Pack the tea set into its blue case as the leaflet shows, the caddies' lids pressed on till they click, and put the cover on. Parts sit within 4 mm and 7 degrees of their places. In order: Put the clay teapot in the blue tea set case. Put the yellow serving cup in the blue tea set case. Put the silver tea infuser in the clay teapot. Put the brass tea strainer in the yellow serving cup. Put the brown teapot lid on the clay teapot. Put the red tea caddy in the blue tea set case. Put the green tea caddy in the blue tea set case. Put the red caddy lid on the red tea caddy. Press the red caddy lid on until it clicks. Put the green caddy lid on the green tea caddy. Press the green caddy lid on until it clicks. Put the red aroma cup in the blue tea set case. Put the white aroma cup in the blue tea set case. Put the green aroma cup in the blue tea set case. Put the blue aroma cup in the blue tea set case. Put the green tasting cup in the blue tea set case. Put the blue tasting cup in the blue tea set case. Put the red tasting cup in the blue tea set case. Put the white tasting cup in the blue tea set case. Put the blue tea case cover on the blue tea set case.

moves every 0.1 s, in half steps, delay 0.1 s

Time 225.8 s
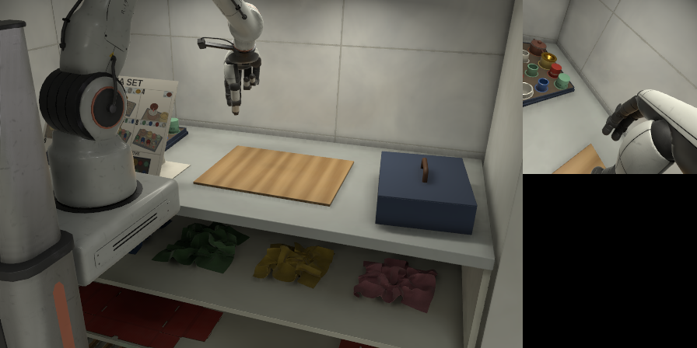C523 R483600615499600504500496600049t522529677i533599678m509599678r486557594l470555584e443481507

R569500455499536498500t500500499m500499500
R569500458499536498500t500503499i500495499m500496499r500501498l500501498
R568500456497536497500t500503500i500499500m500499500r499500500l501500500
R566498457497536497500l500500501
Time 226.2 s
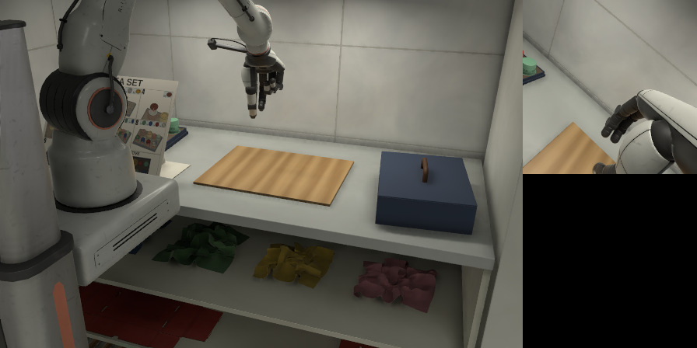C523 R498601605500600503527497596042t522533676i533596678m509596678r486557593l470556584e443479502

R566498457500536497500t500499500r500500501
R565498459500536497500t500502500i500501500
R562498458499536498500l501500500
R559498461499534498500
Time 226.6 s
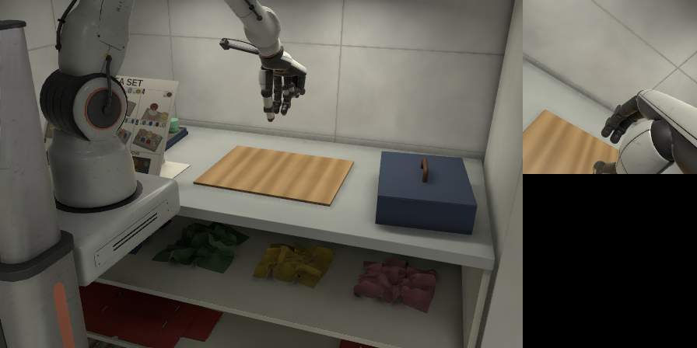C523 R512601597500600504552497585041t522535677i533597678m509597678r486557594l470556585e444478499

R557498462497532497500
R554498465497530497500
R554498468497528497500
R553498466499528498500
